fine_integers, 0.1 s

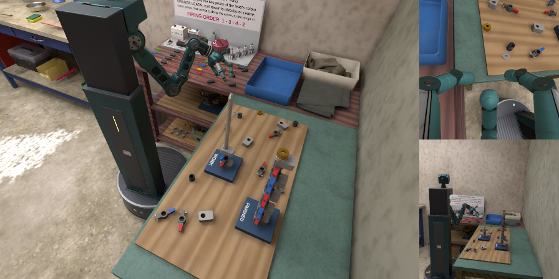R 284 -394 133, -32 -60 -73, -79 59 -14, 45, tips 0 -34 146, 32 18 153, 19 -11 99. Base. Camera -800 -656 842, 65 21 -73, 32 -95 2
28399,-39379,13325,10487,-22468,5852,4516,0,-3437,14605,3195,1845,15283,1851,-1069,9879,0,0,0

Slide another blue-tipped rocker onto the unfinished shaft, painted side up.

28209,-39370,13399,10489,-22493,5876,4506,0,-3444,14605,3160,1867,15284,1860,-1031,9880,275,0,-23
